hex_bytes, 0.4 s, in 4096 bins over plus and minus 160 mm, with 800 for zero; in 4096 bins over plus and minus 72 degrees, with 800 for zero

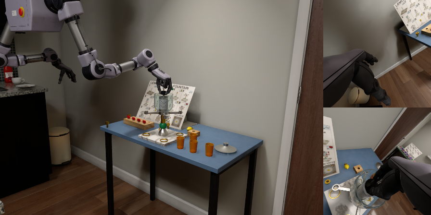R 18 285 1524, 0 100 1, 97 0 -24, 19, tips 15 27 124, 22 61 126, 5 62 126, -12 42 56, -28 40 51. L -668 292 1919, 0 100 0, -65 0 -76, 96, tips 15 12 123, 26 -105 124, 5 -106 125, -16 -106 122, -40 -102 103. Base. Camera 562, 0 24 97, 100 -1 0

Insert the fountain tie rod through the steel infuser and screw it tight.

7F28108047FF803D17F29800800800800800800800800800800800800800800800800800800800800800000800800800800800800800800800800800800800800800800800800
